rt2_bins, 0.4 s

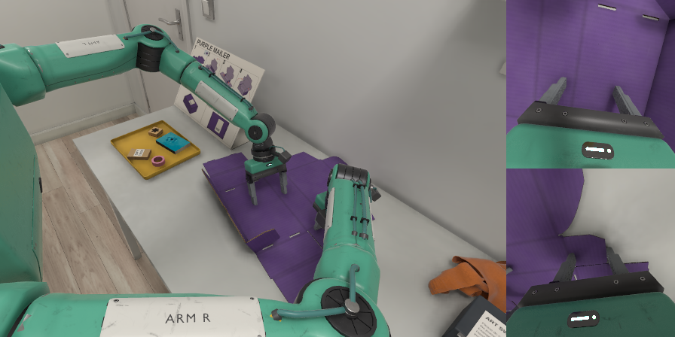R 703 -138 16, 0 7 -100, -1 -100 -7, 61. L 644 59 17, 0 -35 -94, -100 1 0, 92. Base. Camera 295 -459 660, 37 66 -65, 88 -47 2

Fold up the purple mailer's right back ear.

0 128 134 150 127 129 128 116 128 128 128 128 128 128 42 128 128 128
